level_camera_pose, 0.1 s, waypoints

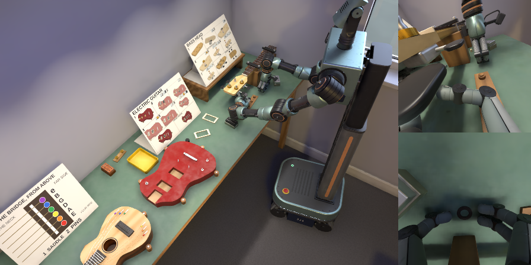R 360 1497 1723, 0 100 0, -60 0 -80, 41, tips 0 -30 130, 12 29 130, -12 28 130. L 229 1443 1609, 41 21 89, 81 36 -46, 55, tips 0 -28 107, 12 -99 132, -12 -100 131. Base. Camera 1497, -4 74 67, 100 6 0
R590874681500600500440500420041t500500500i500500500m500500500 L557861652541521589581536454055t500500500i500500500m500500500 B500500500

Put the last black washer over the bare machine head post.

R590874681500600500440500420034t500505500i500495500m500495500 L557860652541521589580538454056i500494494
